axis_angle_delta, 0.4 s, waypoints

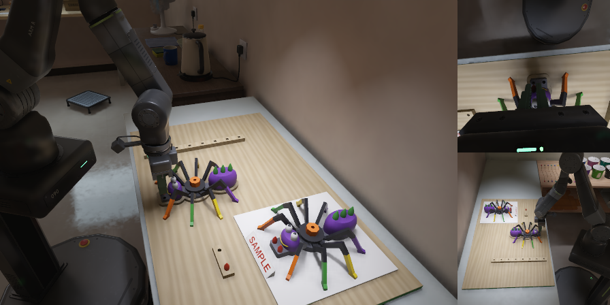R 437 3 867, 0 0 -100, -51 86 0, 10. Base. Camera 708 -548 1399, -14 81 -57, 98 19 2

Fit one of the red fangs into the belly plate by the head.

position: 0.1 0.0 -0.6; rotation: 0.08 -0.13 0.99 0.4; gripper: 0.0
base: -0.1 0.0 0.0
